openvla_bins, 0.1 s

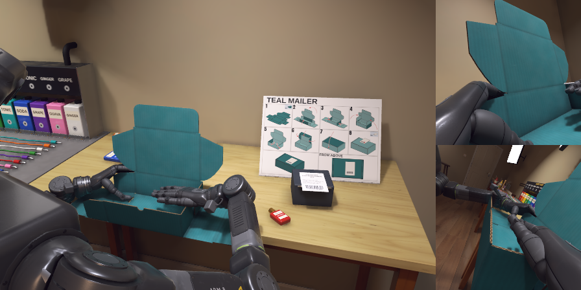R -122 216 981, -48 78 40, -75 -60 28, 27, tips 55 104 75, 26 141 100, 5 150 106, -17 145 97, -40 123 85. L -280 135 1122, 88 44 19, -40 89 -23, 74, tips 28 -5 124, 20 -95 126, 4 -94 125, -13 -95 121, -28 -96 106. Base. Camera 608, -2 -92 -40

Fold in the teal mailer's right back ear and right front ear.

128 127 130 128 128 128 72 128 128 128 128 128 128 128 128 128 128 128 128 128 128 128 129 127 129 128 128 128 247 128 128 128 128 128 128 128 128 128 128 128 128 128 128 128 128 128 128
